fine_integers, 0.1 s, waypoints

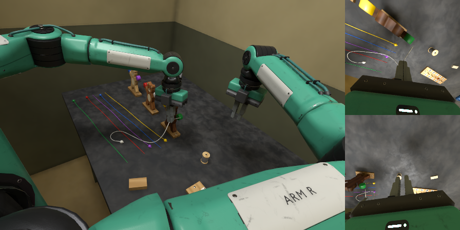R 665 -408 214, 0 0 -100, -30 -95 -1, 12. L 614 -180 148, -10 -11 -99, -15 -98 12, 0. Camera 81 -345 596, 76 23 -61, 35 -93 10
66492,-40776,21379,-30993,4826,-50,1202,61403,-18045,14803,30115,-2334,-1339,0

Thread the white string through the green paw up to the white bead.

66490,-40776,21379,-30993,4828,-50,1202,61305,-17966,14824,30078,-2496,-1254,32
